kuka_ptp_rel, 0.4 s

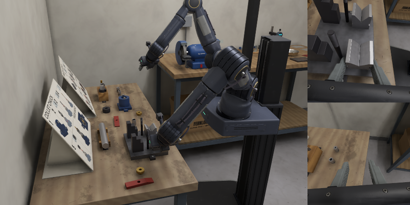R joints -14 26 -15 115 96 -55 126, 473 -359 1046, 31 -66 -68, -91 -42 0, 42. L joints 51 44 19 97 15 49 52, 430 297 893, 14 -70 -70, -98 -19 0, 51. Torso joints 582. Base. Camera 510 1313 1542, -5 -91 -40, -100 6 0

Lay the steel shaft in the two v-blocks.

L: GRIP(64.9)
